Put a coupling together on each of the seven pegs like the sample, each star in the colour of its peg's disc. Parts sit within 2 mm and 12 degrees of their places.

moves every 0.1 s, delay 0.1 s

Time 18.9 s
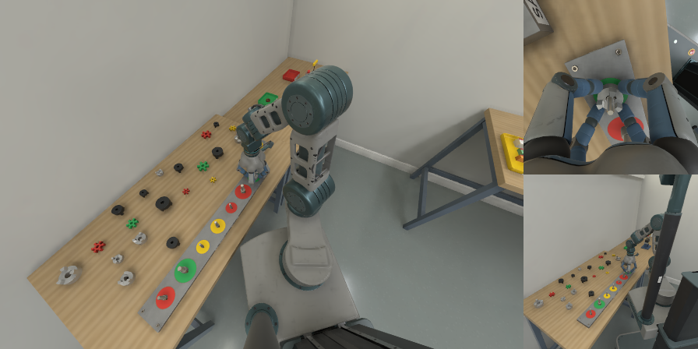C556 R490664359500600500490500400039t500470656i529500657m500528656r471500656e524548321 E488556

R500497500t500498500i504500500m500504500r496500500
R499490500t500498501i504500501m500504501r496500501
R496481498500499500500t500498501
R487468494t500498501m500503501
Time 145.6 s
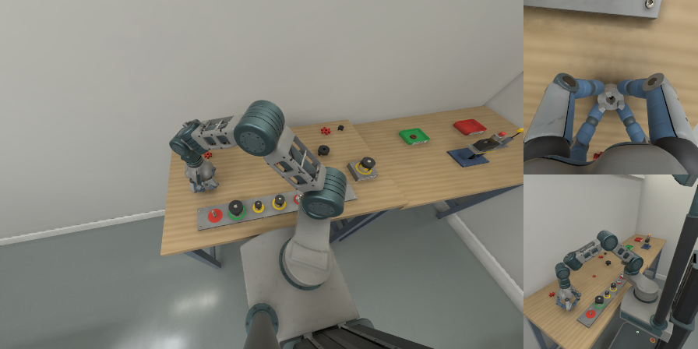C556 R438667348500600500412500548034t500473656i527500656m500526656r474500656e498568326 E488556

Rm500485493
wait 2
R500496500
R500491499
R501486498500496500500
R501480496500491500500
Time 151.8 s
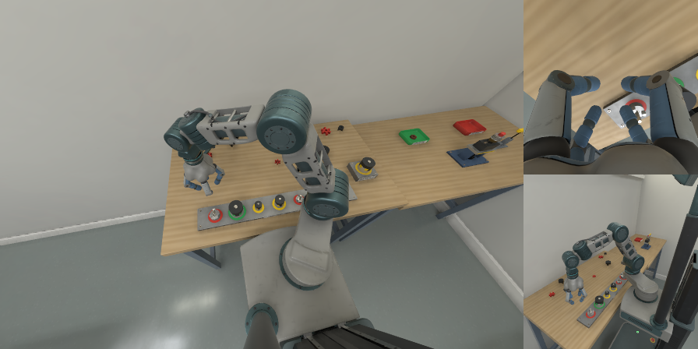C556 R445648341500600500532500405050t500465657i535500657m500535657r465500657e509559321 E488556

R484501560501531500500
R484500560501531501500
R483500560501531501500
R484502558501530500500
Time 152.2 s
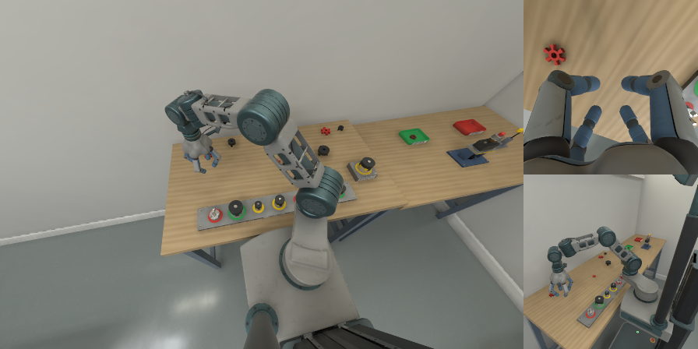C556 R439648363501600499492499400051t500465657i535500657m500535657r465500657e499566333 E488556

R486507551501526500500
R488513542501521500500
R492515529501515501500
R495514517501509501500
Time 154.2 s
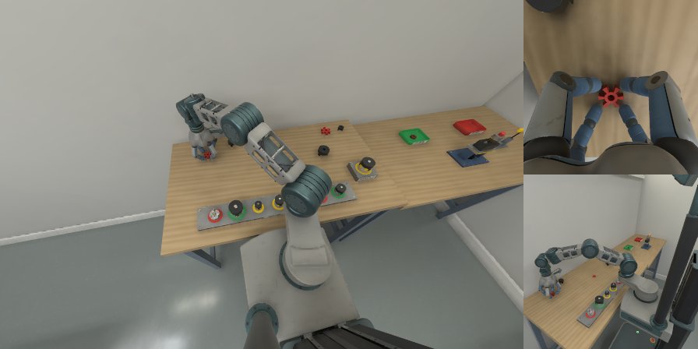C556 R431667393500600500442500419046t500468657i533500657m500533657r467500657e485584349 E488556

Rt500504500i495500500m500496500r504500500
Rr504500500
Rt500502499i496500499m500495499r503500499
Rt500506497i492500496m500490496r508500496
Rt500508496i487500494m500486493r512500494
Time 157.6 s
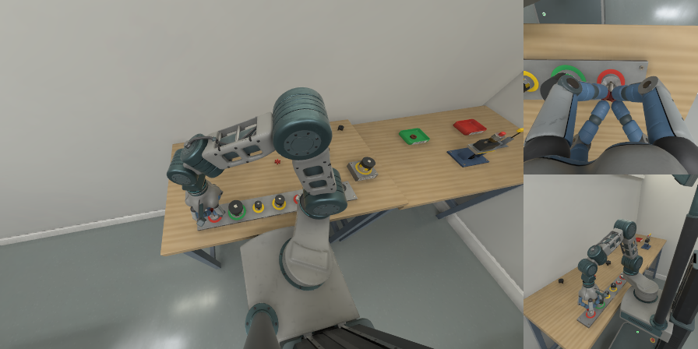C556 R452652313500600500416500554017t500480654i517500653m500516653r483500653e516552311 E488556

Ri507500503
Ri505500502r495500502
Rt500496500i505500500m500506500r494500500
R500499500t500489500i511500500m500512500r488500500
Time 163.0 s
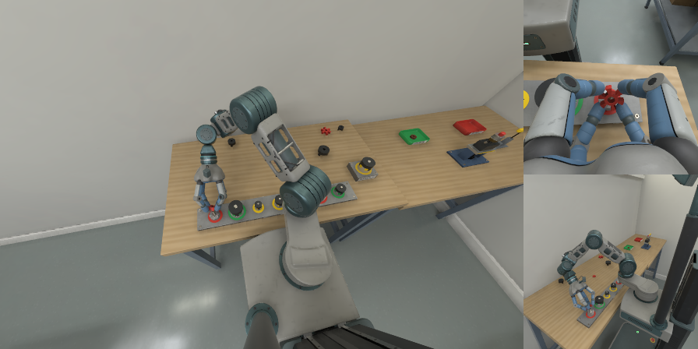C556 R452653317504565424416544533031t500474656i528500657m500524657r474500657e493572348 E488556

R500495497514496504500
R501495496516496504500
R500496496516496504500
R500497496517495504500
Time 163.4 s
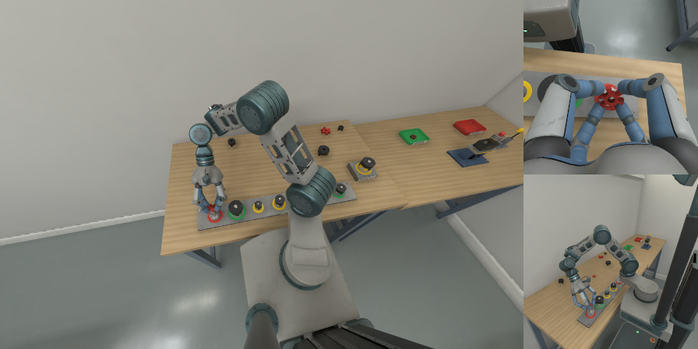C556 R452651316504580440412531536031t500474656i528500657m500524657r474500657e500563338 E488556

R500498496517494504500
R500498496517494504500
R500499496517495503500
R501499496517495502500
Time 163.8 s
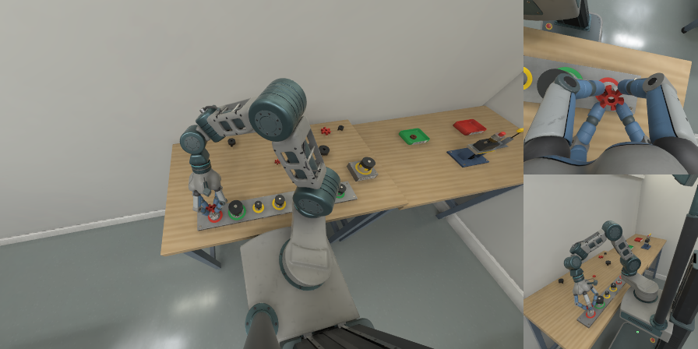C556 R452651315503592462408517535031t500474656i528500657m500524657r474500657e507556327 E488556

R500500495517494502500
R500501496517494502500
R500502496515495501500
R500502497513496501500
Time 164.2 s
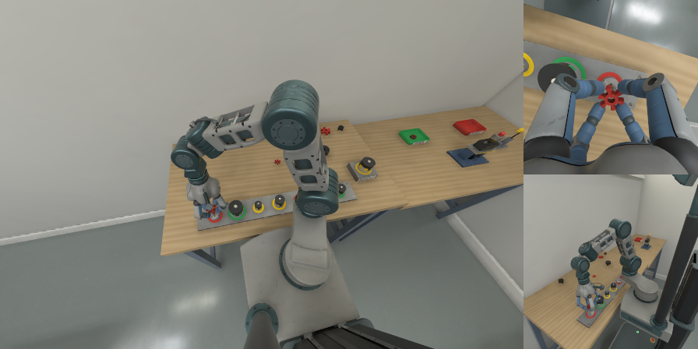C556 R452651314502599485405506530031t500474656i528500657m500524657r474500657e513552317 E488556

R500502498510497501500
R500502499506498500500
R500502500503499500500
R500501500
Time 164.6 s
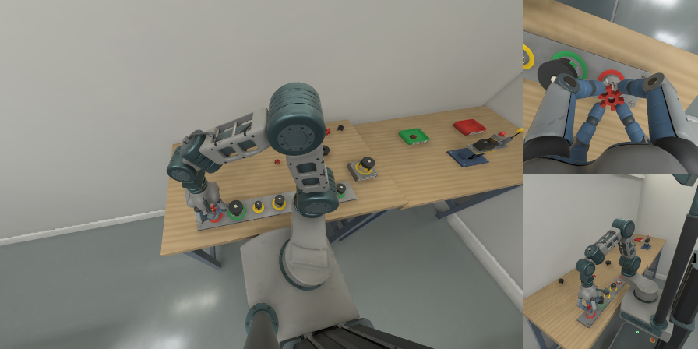C556 R452652313502600497404503526031t500474656i528500657m500524657r474500657e514551312 E488556

hold
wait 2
R500501499
R500503499
R500506499
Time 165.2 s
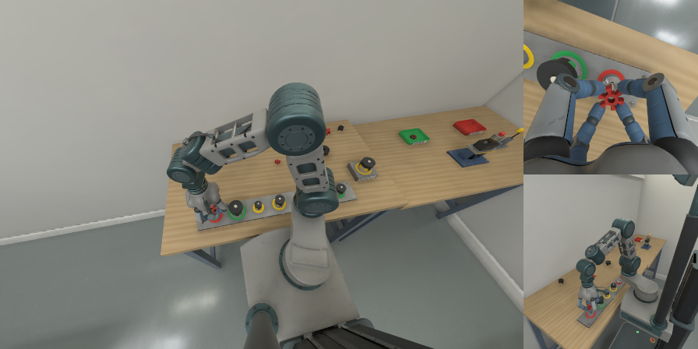C556 R452653313502600498404502526031t500474656i528500657m500524657r474500657e514551312 E488556

R500508500
R501510500
R501511500
R500510500
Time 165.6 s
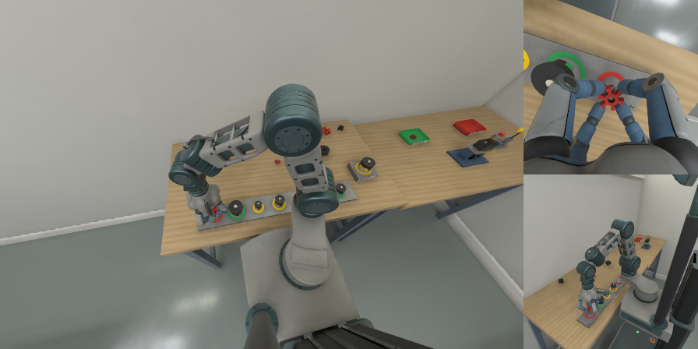C556 R453656313502600498404502526031t500474656i528500657m500524657r474500657e512552312 E488556

R500509500
R500508500
R500507500
R500507500
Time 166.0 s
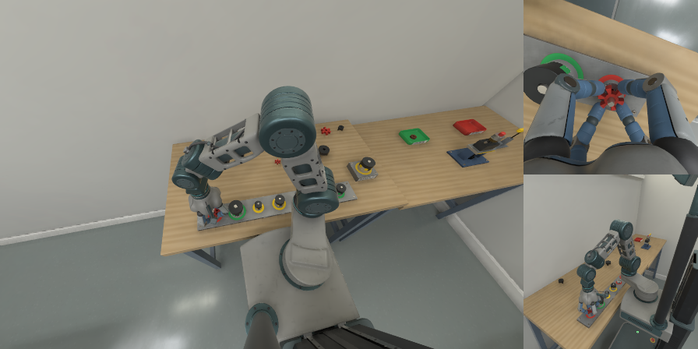C556 R453660313502600498404502526031t500474656i528500657m500524657r474500657e510553312 E488556

Ri486500494m501489495r513500494
R500505500
hold
Rm501490496
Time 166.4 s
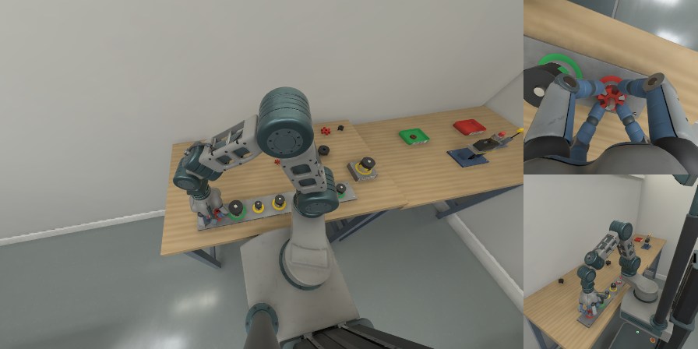C556 R452661313501600498404502526031t500474656i528500657m500524656r475500657e509553312 E488556

R500502500t500505498i490500496m501492497r510500496
R500501500t500502499i497500499m500497499r503500499
R500500500t500499500i501500500m500501500r499500500
Rt500497500i503500500m500503500r497500500
R500500500t500495500i505500500m500505500r495500500
R500499500t500493500i507500500m500509500r492500500
R500497500i504500500r494500500
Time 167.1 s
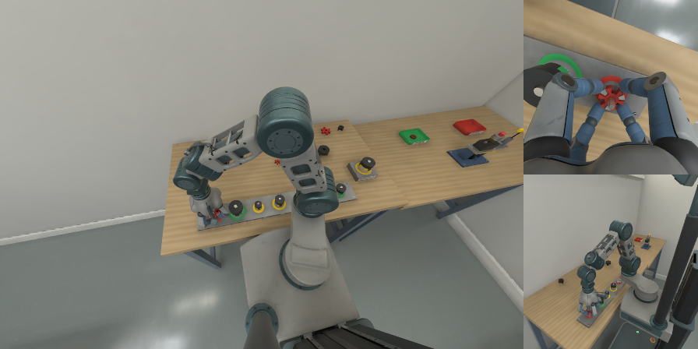C556 R453661313502600498404502526038t500470656i531500657m500527657r471500657e509553312 E488556

R500490502t500497501m500505501
R500482505
R501470514500502500500r499500500
R502464525500504500500m500501500
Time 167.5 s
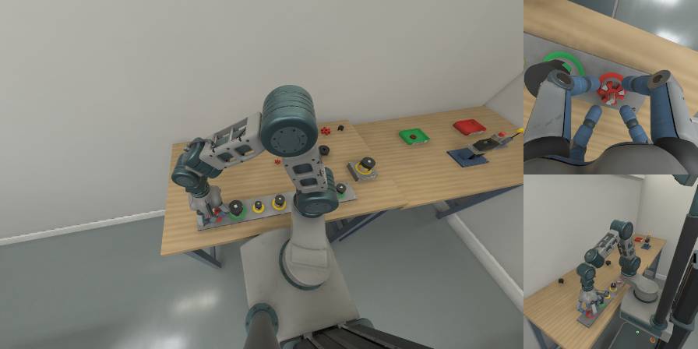C556 R453657314501600498404502526051t500465657i535500657m500535657r466500657e512552312 E488556

R503472540500506500500
R504485552501508500500
R504494560501509500500
R504498564501509500500e495509520
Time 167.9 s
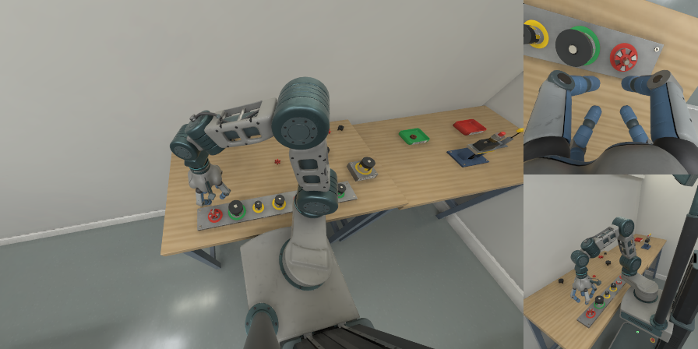C556 R454646330501600498406502534052t500465657i535500657m500535657r465500657e517550316 E488556

R504500566501510500500e493512523
R505501565501510500500
R504501564501510500500
R504500564501510500500
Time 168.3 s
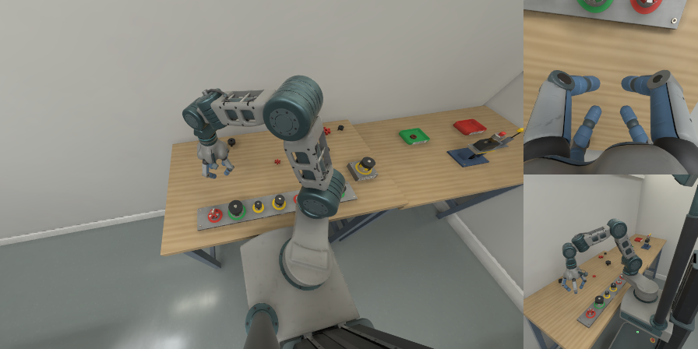C556 R455645357501600498412502547052t500465657i535500657m500536657r465500657e514555326 E488556

R504500565501510500500
R504501565501510500500
R503502564502509500500
R503505563502509500500
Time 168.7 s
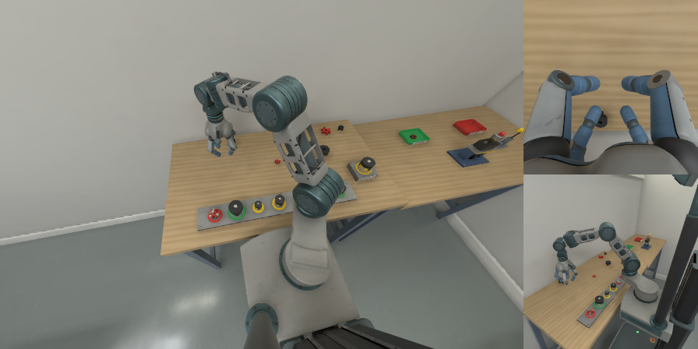C556 R457645385501600498420502560052t500465657i535500657m500536657r465500657e508561339 E488556

R503514555501508501500
R502522545501507501500
R501521531502505500500
R500516519502503500500
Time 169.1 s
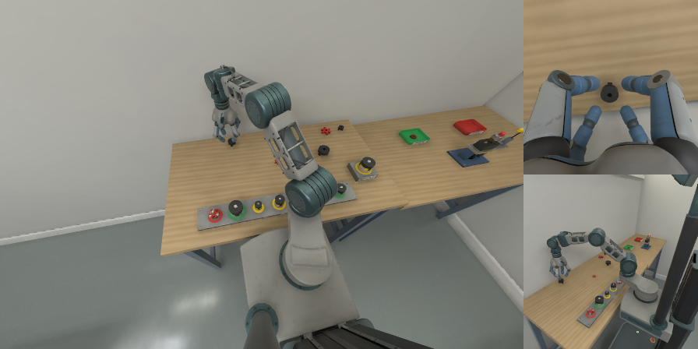C556 R459649406500600498427502568052t500465657i535500657m500536657r465500657e502573353 E488556

R499508508
hold
R499500499
hold
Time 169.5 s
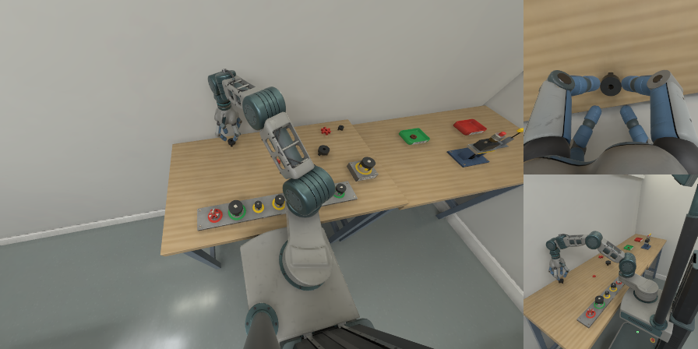C556 R459655414500600499429501571052t500465657i535500657m500536657r465500657e500577356 E488556

R500501500
R500506500e502505501
R500512499
R501517499
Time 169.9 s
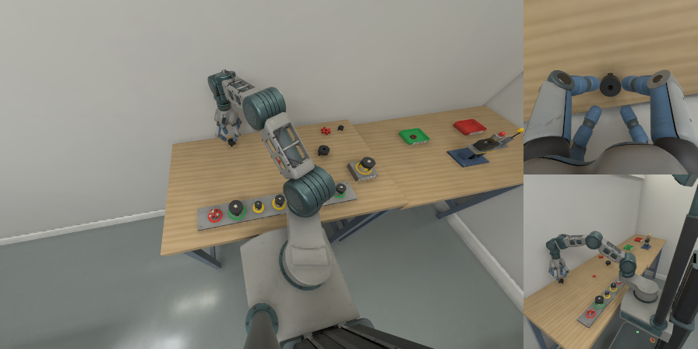C556 R459656414500600500429500571052t500465657i535500657m500536657r465500657e501577357 E488556

R500518499500499500500
R500516499
R500512500t500505500i496500500m500495500r504500500
R500508500
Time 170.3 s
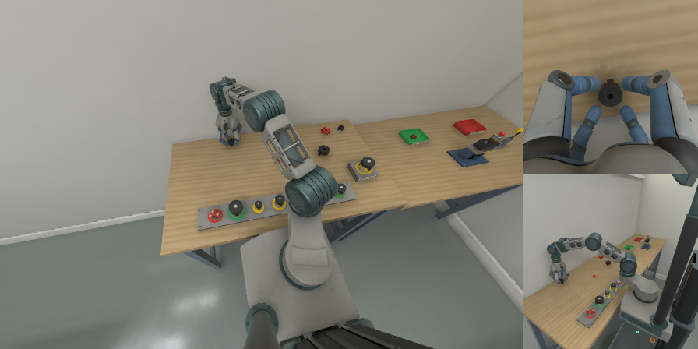C556 R459663413500600500429500570052t500465657i535500657m500536657r465500657e501579357 E488556

R500506500t500505500m500495500
Rt500504500i496500500m500495500r504500500
Ri496500500r504500500
Rt500503499i497500499m500496499r503500499
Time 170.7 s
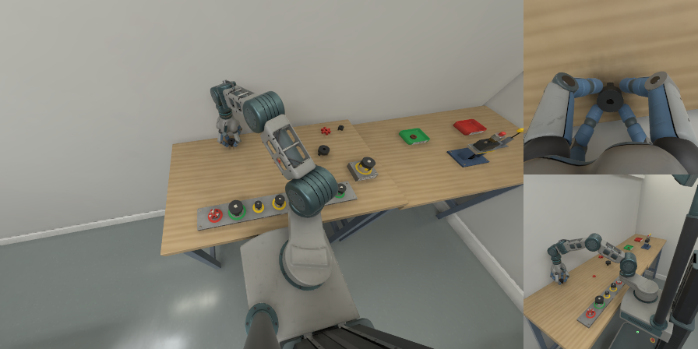C556 R459665413500600500429500570041t500470658i531500657m500531657r469500657e500581358 E488556

Rt500507497i490500497m500489496r510500497
Rt500512495i484500493m500482492r516500493
Rt500513494i483500492m500481491r518500492
Rt500512495i484500493r516500493
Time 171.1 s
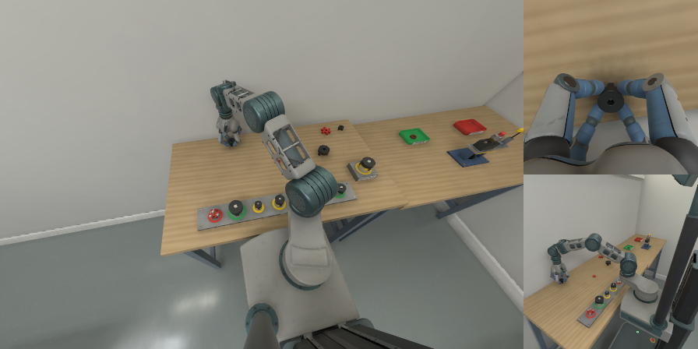C556 R459665414500600500429500570033t500474657i526500656m500526657r474500656e500580358 E488556

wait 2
R500496500r516500493
R500491499
R500485494
R499480487
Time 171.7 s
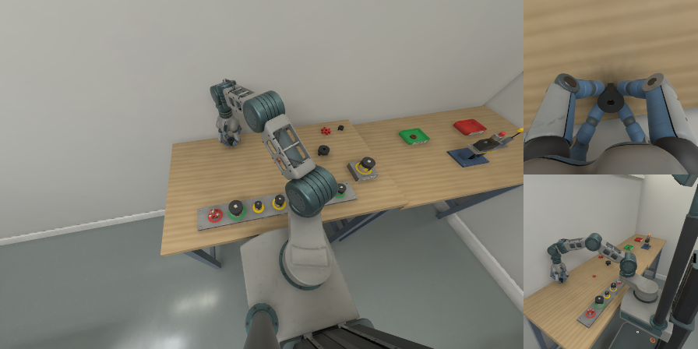C556 R459664413500600500429500570033t500474656i526500656m500526657r474500656e501580357 E488556

R498470475500499500500
R498465463500498500500
R497472452500497500500
R496485444499497500500
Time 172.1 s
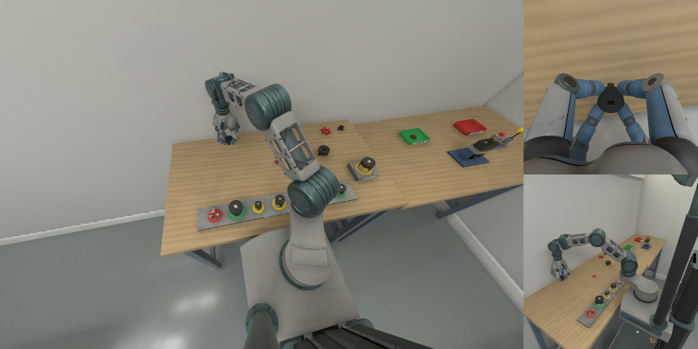C556 R459652403500600500428500569033t500474656i526500656m500526657r474500656e504570350 E488556

R496494440499497500500
R496498439499496500500
R496500438499496500500e513486471
R496500439499497499500
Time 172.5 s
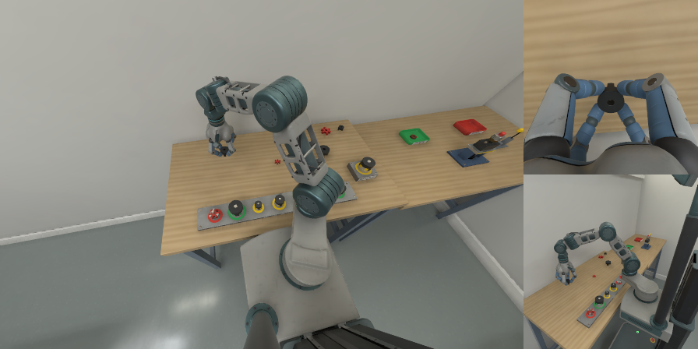C556 R457648379500600501424499565033t500474656i526500656m500526657r474500656e510559335 E488556

R497500439499497500500
R496500439499497500500
R496500439499497500500
R495499439499497500500
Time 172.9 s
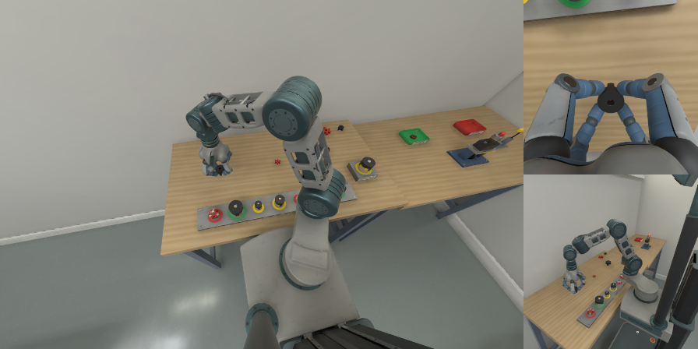C556 R455648353500600501422499562033t500474656i526500656m500526657r474500656e515554323 E488556

R495500440499496500500
R496500442499496499500
R497500448
R497500457500498500500
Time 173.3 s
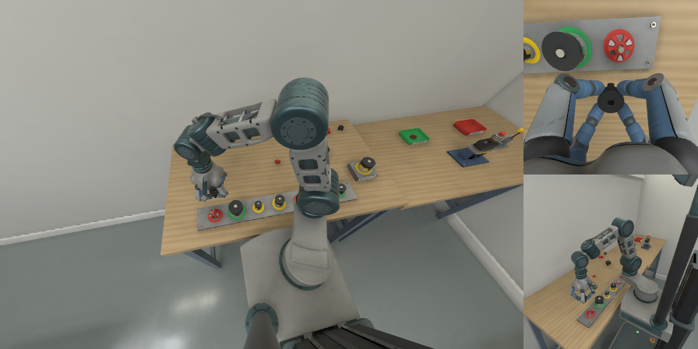C556 R453648327500600500418500558033t500474656i526500656m500526657r474500656e517550315 E488556

R498504471
R499506483499499500500
R499505492
hold
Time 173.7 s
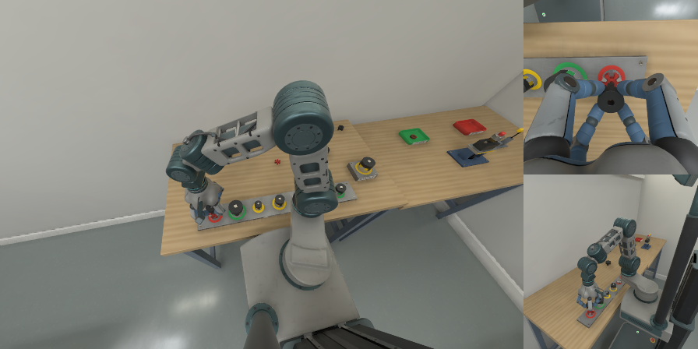C556 R453649314500600501417499557033t500474656i526500656m500526657r474500656e516550312 E488556

hold
hold
hold
hold
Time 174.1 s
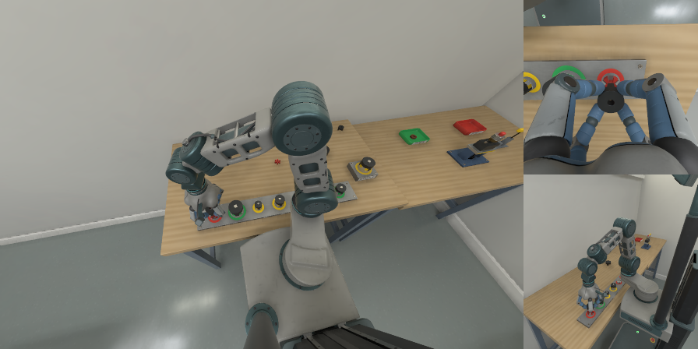C556 R452650313500600500417500556033t500474656i526500656m500526657r474500656e515550311 E488556

R500506500500499500500
R500512500
R500512500
R501509500
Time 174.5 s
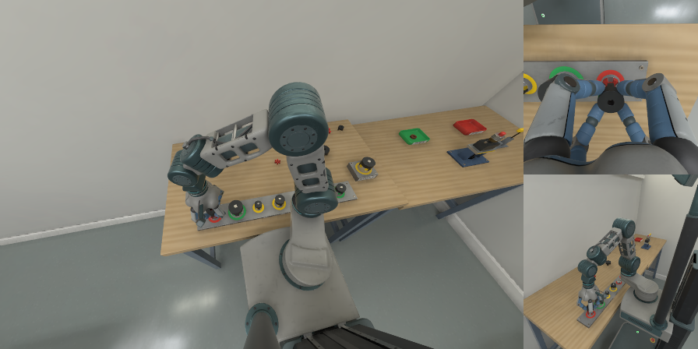C556 R452654313500600500417500555033t500474656i526500656m500526657r474500656e514550311 E488556

R501508500t500510496
R500507500
R500508500
R500508500
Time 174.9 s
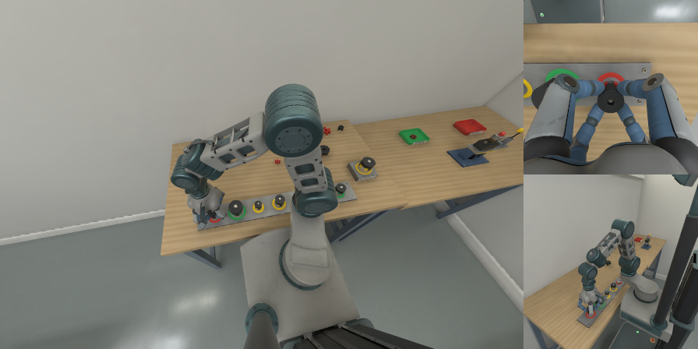C556 R452657313500600500417500555033t500474656i526500656m500526657r474500656e512551311 E488556

R500505500
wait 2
Rt500508497i488500495m500486494r513500495
Rt500503499i496500498m500495498r504500498
Rt500499500i501500500m500501500r499500500
R500499500t500497500i503500500m500503500r497500500
Rt500495500i505500500m500505500r495500500
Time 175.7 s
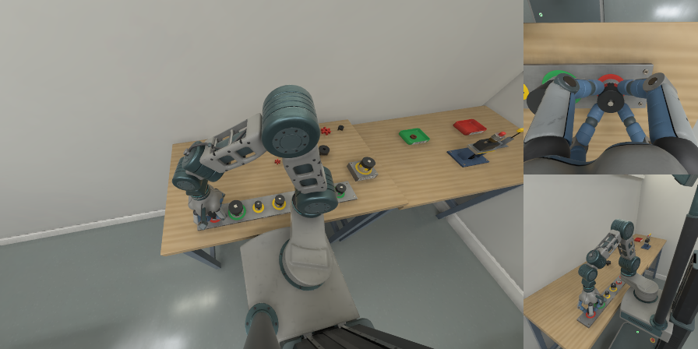C556 R452659313500600500417500556036t500473657i528500656m500528657r472500656e511552311 E488556

R500497500t500493500i507500500m500507500r493500500
R500490500i505500501r495500501
R500480500t500497501
R500466500
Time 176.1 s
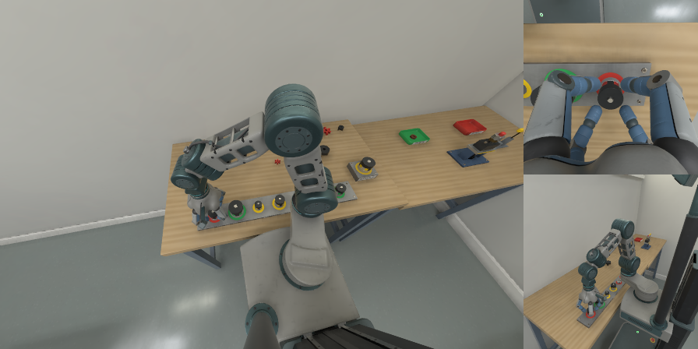C556 R452656313500600500417500555050t500466657i534500657m500534657r466500657e512551311 E488556

R500457500i501500501
R500462500
R500474500
R500487500
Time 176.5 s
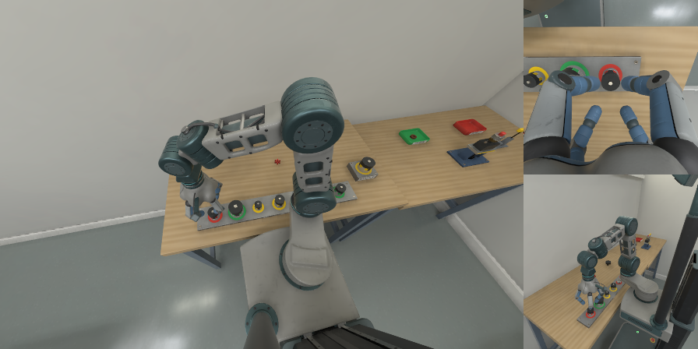C556 R452640313499600500417500555051t500465658i535500658m500535657r465500657e519548311 E488556

hold
hold
R500500500
B499500501
B493500508
